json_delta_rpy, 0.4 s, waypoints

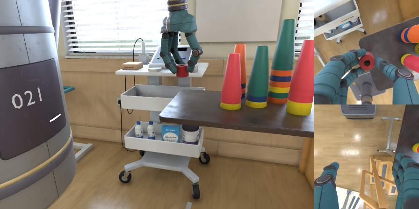R 748 129 1107, 0 0 -100, 0 100 0, 202, tips 0 -119 232, 37 116 235, 0 116 235, -37 116 235. L 287 705 941, 5 14 -99, 93 -38 -1, 53, tips 0 44 231, 37 -14 235, 0 -38 234, -37 -17 234. Camera 484 -278 1102, -29 90 -33, 95 30 -3

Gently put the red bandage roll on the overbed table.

{"right": {"position": {"x": 0.0, "y": -0.3, "z": 0.3}, "rotation": {"roll": 0.1, "pitch": -0.1, "yaw": 0.0}}, "left": {"position": {"x": 37.8, "y": -96.5, "z": -22.9}, "rotation": {"roll": -1.0, "pitch": -0.2, "yaw": -12.8}, "grip": 0.25, "thumb": {"thumb_x": 0.0, "thumb_y": -1.7, "thumb_z": -0.5}, "index": {"index_x": 0.0, "index_y": 1.7, "index_z": -0.7}, "middle": {"middle_x": 0.0, "middle_y": 0.6, "middle_z": -0.1}, "ring": {"ring_x": 0.0, "ring_y": 3.0, "ring_z": -1.0}}}
